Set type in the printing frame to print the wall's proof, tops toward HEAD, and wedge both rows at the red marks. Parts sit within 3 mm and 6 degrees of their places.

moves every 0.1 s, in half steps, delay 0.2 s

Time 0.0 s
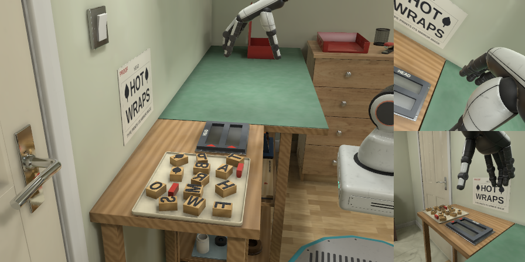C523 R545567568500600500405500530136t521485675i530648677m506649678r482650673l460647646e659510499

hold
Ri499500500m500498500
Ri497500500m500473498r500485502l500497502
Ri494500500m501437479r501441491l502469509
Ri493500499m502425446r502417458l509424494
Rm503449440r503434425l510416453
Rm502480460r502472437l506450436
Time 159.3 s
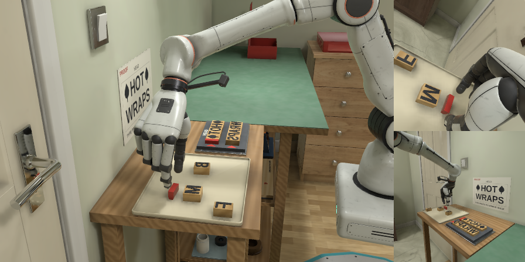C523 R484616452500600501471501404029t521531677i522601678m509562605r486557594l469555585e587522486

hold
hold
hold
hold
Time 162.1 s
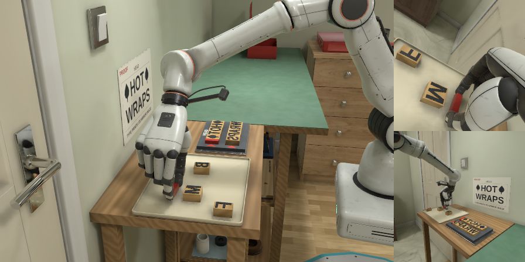C523 R485623452500600500470500405020t522538677i522595678m509562600r486557590l470556580e587522486

Rm500500496r500501496l500501497
R502492501m500500496r500501496l500501497
R502484501m500500496r499501496l500501497
R501472503m500500496r499501496l500501497
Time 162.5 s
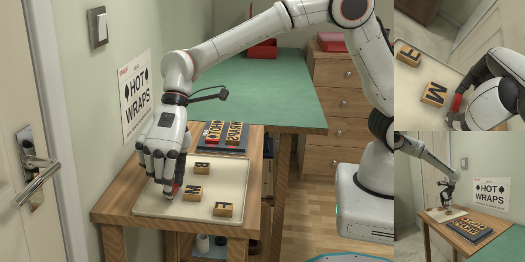C523 R485623452500600500469500405020t522538677i522595678m509562595r486558584l470558576e587522486

R501462503
R506460507500504500500m500501497r500502498l500501498
R512464518500512500500
R528474539498524499500
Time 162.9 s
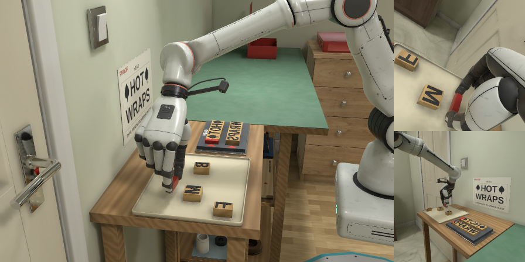C523 R485616453500600500468500405020t522538677i522595678m509563590r486559580l469559573e589521486

R542484563497540501500m500501500r499502499
R555490581497552503500
R560494589497556503500
R563498593497560503500
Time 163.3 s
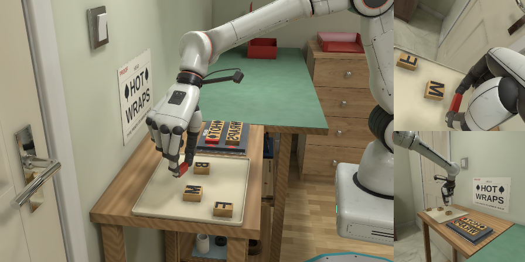C523 R493613465499600498443498418021t522538677i521595678m509564589r485561579l469560572e605514489

R564500595499562502500
R564498595501562503500
R564498595501560503500
R563500593501560503500
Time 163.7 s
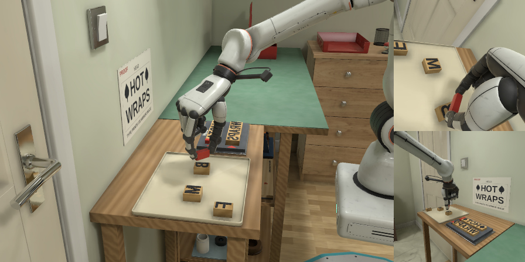C523 R506613485495600496412494452021t522538677i521595678m509564589r485561579l469560572e628510487

R563500593504560501500
R561502592504560501500
R556504588504556501500
R546508571504546500500
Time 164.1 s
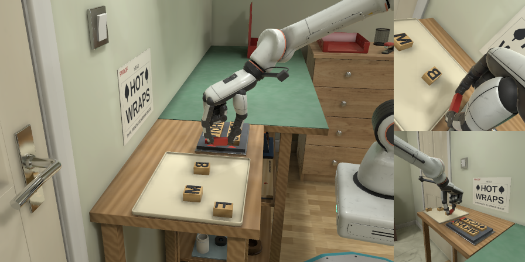C523 R519613505491600498400491496021t522538677i521595678m509564589r485561579l469560572e647512481

R531510548506530500500
R515510527504516500500
hold
hold
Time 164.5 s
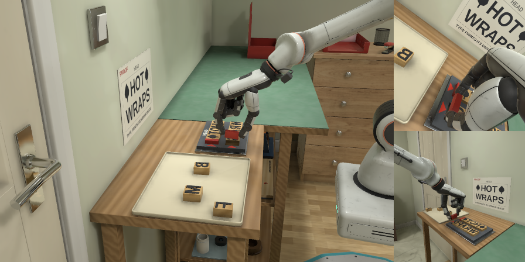C523 R526615516489599500403489521021t522538677i521595678m509564589r485561579l469560572e653513477

hold
R501500503503500499500
hold
R502504501
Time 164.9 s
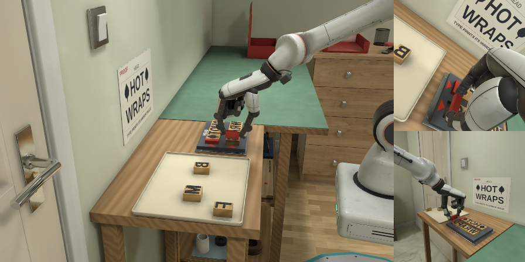C523 R526615517490600502403490521021t522538677i521595678m509564589r485561579l469560572e653513478

R501512503
R501518503
R500520500
R500518500
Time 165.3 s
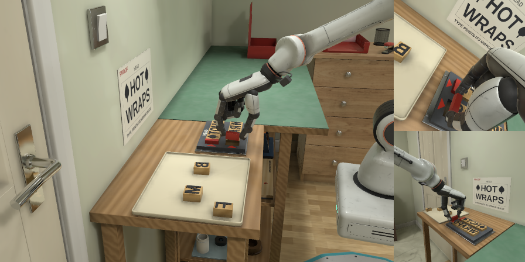C523 R526617517490600502403490521021t522538677i521595678m509564589r485561579l469560572e652513478

R500512500
R504504501
R509500499
R510500497501500498500
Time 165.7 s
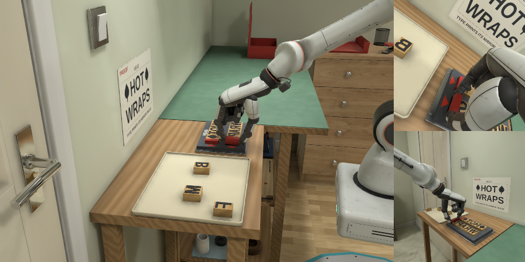C523 R526620517491600502403490521021t522538677i521595678m509564589r485561579l469560572e651513479

R504504500498500493500
R500506500497500490500t499506499
R499504502499500491500
R499502502
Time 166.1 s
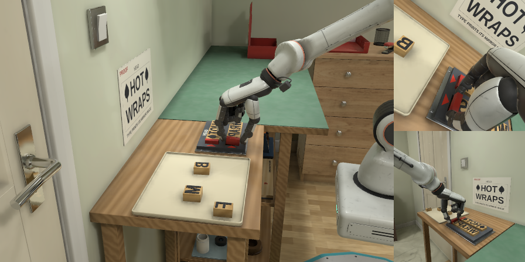C523 R527620517494600502402494521020t521539676i521597678m509564589r485561579l469560572e650512479

R499502502499500497500
R500500500
hold
hold
